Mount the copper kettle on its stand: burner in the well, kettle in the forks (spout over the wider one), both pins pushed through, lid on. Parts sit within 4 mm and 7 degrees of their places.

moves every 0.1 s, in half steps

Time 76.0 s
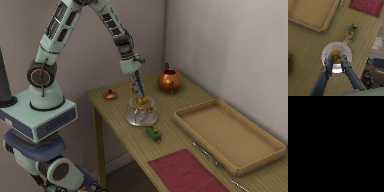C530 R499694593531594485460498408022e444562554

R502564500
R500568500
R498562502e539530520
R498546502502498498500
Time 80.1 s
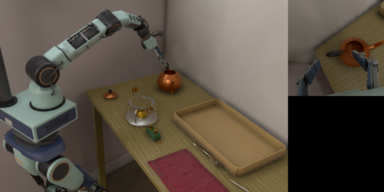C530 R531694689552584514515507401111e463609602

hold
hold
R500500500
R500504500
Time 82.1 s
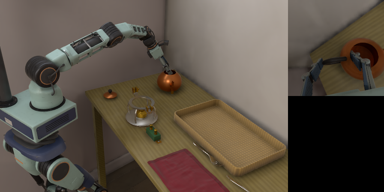C530 R540707692553584515515508401091e464624606

hold
hold
R500492500
R500480500
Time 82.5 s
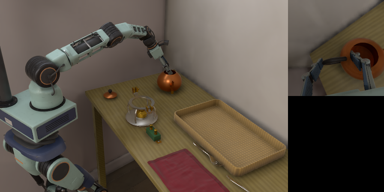C530 R540707692552584515515508401091e464624606

R500462500
R498454498
R500458498
R500472498
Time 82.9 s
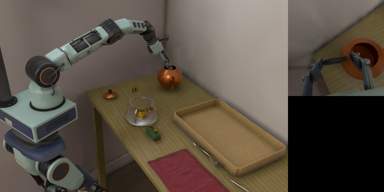C530 R540699692552584515515509402091e464620605

R500484500
hold
hold
R500490500496500499500
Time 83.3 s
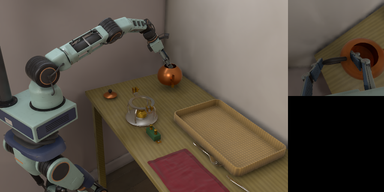C530 R540697692552584515515509402091e464619605

R498478498e500498498
R498462500
R500452498
R500456500
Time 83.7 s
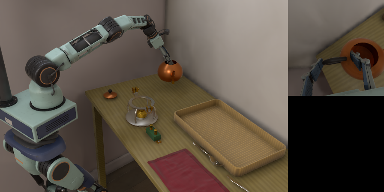C530 R540692692553584514515507401091e463617605

R500470498
R500484500
hold
hold
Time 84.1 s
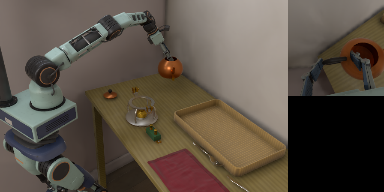C530 R540686692553584514515508401091e463615604

hold
hold
B498498500
B495494500
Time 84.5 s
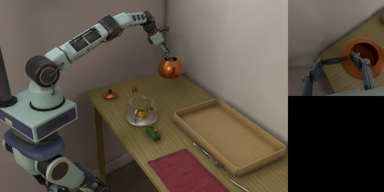C530 R540687691553584514515507401091e463615604

B492490500
B488486500
B485482500
B482478499
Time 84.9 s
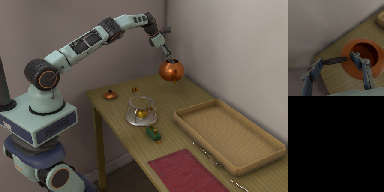C530 R542687682553584514515508401091e465615597

B479475499
B476472500
B474469500
B473467499
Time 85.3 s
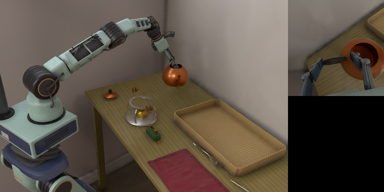C530 R545687668553584514515508401091e468615581

B472466499
B470464500
B469463500
B468463499
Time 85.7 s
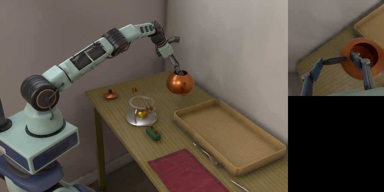C530 R551687645553584514515508401091e473615561

B468462499
B470463500
R498498500 B470464500
B471466499
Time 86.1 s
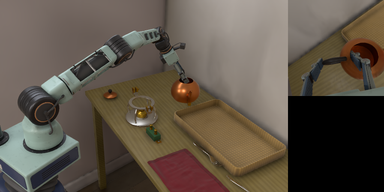C530 R556687624553584514515508401091e478615540

B472467499
B474469500
B476471500
B479475499
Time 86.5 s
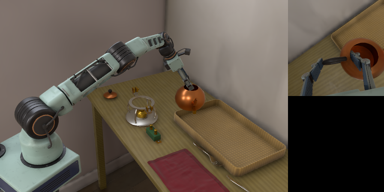C530 R559686607553584514514508401091e481615522

B481478499
B485482500
B488485500
B491489500
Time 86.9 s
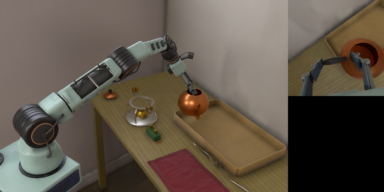C530 R562686597553584514514508401091e484615511

B494494500
hold
hold
hold
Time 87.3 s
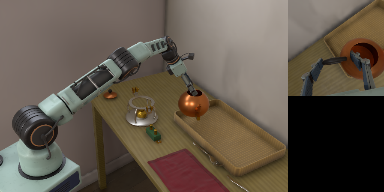C530 R562686596553584514514508401091e484615509

hold
hold
R485492505498498500500
R467486514498496500500
R444478528498494500500
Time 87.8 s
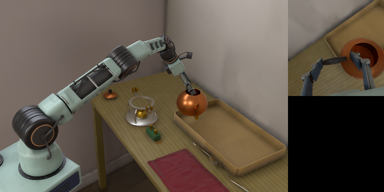C530 R558685597553584515516507402091e483613509

R423474540498492500500
R407474547498490500500
R404474547498488502500
R400474544498488502500
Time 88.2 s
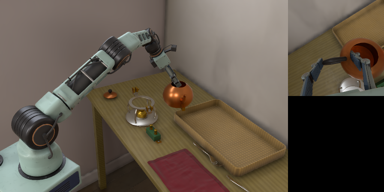C530 R539680607551584518523507403091e476606512

R399476538498488500500e470472508
R396478531496488499500
R392480524498488502500
R391486516498490502500
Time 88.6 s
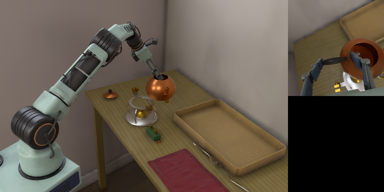C530 R516676614550584522532506405091e469598513

R393492506498490500500
R411502499496490499500
R432510495496490501500
R458518494498492502500
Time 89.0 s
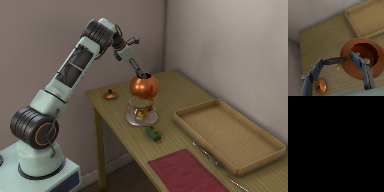C530 R498675614548584525538505408091e463591512

R481520494498494500500
R494510497e509504496
Re508506500
hold
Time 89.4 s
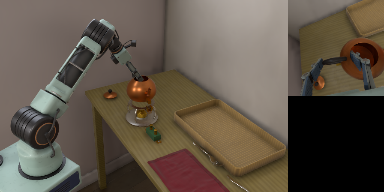C530 R494679613547584526541505409091e464591512

hold
hold
R498504500
R496508499
R496508499
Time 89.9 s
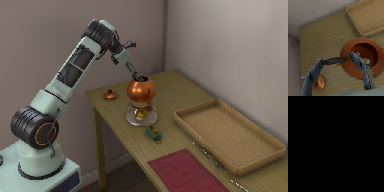C530 R494680613547584526541505409091e464592512

R498506498
R500504498
R503502496
R503500494
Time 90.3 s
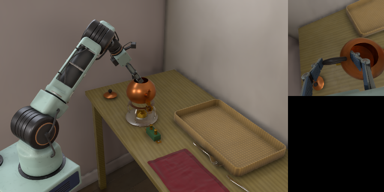C530 R494681613547584526541505409091e464592512

R503498494
R501500496
R500506498
R498508498
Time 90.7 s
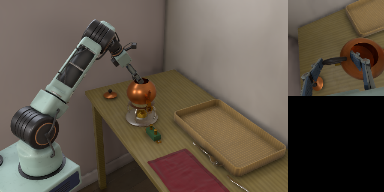C530 R494682612547584526541505409091e464592512

R498506498
R499502496500502500500
hold
R501498496
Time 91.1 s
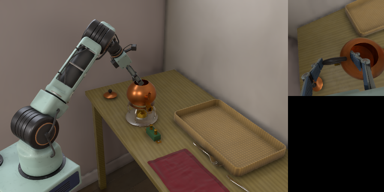C530 R494683612547584526540506409091e464592512

R501504496
R501508496500500500500
R501510496502500500500
R500508498502500500500
